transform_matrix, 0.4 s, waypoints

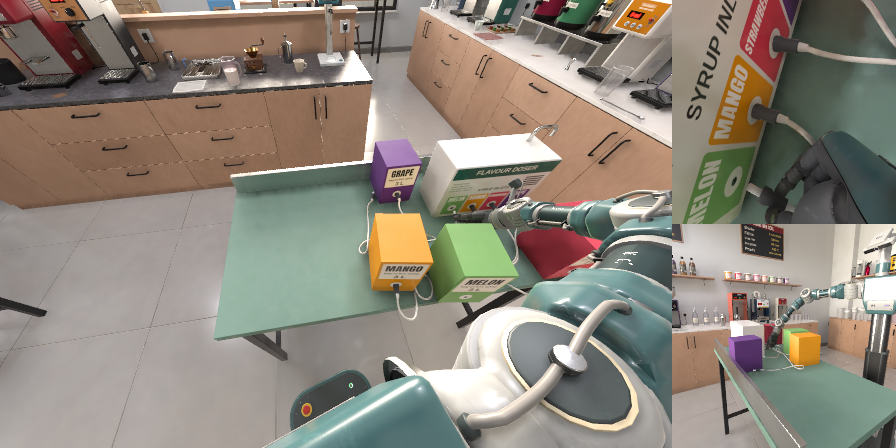R 409 -646 49, 71 45 -54, -12 -68 -72, 3, tips 16 34 124, 16 58 125, 7 45 62, -10 43 56, -22 42 51. Base. Camera 120 -37 690, 56 -24 -80, -40 -92 0
matrix: 0.697 -0.118 0.707 0.409 -0.573 -0.684 0.451 -0.646 0.430 -0.720 -0.545 0.049; gripper: 0.003; thumb: 0.016 0.034 0.124; index: 0.016 0.058 0.125; middle: 0.007 0.045 0.062; ring: -0.010 0.043 0.056; little: -0.022 0.042 0.051
base: 0.000 0.000 0.000

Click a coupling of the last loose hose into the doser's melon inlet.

matrix: 0.710 -0.101 0.697 0.411 -0.557 -0.686 0.468 -0.646 0.431 -0.721 -0.543 0.048; gripper: 0.000; thumb: 0.017 0.052 0.118; index: 0.019 0.041 0.118; middle: 0.007 0.045 0.063; ring: -0.011 0.042 0.056; little: -0.021 0.042 0.051
